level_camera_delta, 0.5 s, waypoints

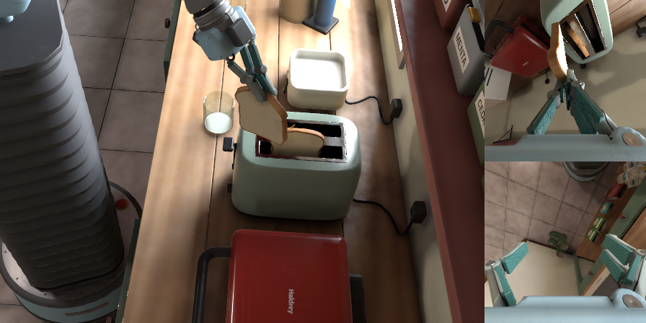R -540 782 305, 0 100 0, 95 0 30, 120. L 65 702 670, 55 77 -33, 62 -10 78, 1. Camera 1059, 4 81 59, 100 -4 0

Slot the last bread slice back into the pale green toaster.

R500500500 L575518547495444512499
